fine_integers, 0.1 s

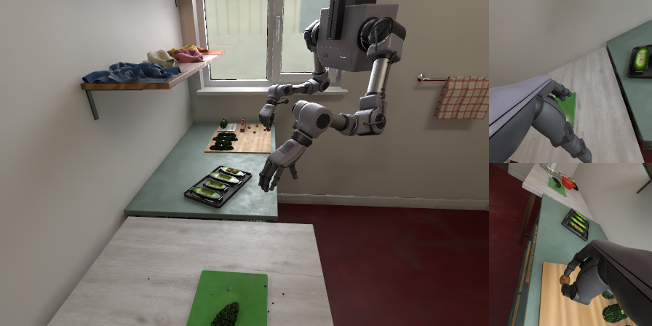R 281 -271 127, 0 0 -100, 84 55 0, 7, tips 15 31 124, 22 61 125, 5 45 63, -12 43 56, -28 40 51. L 592 424 239, 0 0 -100, -100 0 0, 96, tips 15 12 123, 26 -105 124, 5 -106 125, -16 -106 122, -40 -102 103. Base. Camera 939 1027 674, -32 -82 -47, -93 37 -3
28057,-27138,12652,-14962,-27615,1,671,1451,3117,12372,2166,6078,12546,500,4499,6323,-1174,4255,5608,-2777,4031,5113,59183,42354,23856,22207,-22214,5,9600,1501,1198,12309,2592,-10543,12443,500,-10620,12530,-1612,-10634,12168,-3973,-10203,10318,0,0,0

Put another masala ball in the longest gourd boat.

28101,-27029,12657,-14939,-27609,-32,0,1617,4074,12100,2070,5017,12142,500,4488,6388,-1159,4242,5647,-2741,3978,5170,59217,42463,23907,22213,-22218,-6,9600,1501,1198,12309,2592,-10543,12443,500,-10620,12530,-1612,-10634,12168,-3973,-10203,10318,656,1865,158
